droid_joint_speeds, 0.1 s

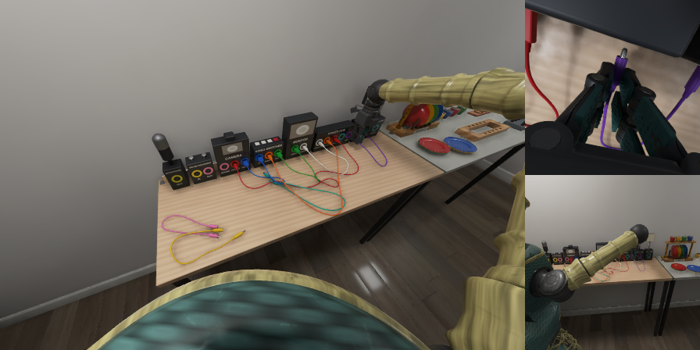R joints 118 37 40 70 -56 -69 -9, 914 -408 911, 2 1 -100, 45 -89 0, 10. Torso joints 565. Base. Head 5 46. Camera 131 5 1415, 70 6 -72, 8 -100 0

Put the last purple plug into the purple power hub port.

[-0.02, -0.02, 0.01, -0.04, 0.01, -0.01, -0.02, 1.00, 0.000, 0.000, 0.000, 0.00, 0.00, 0.00]
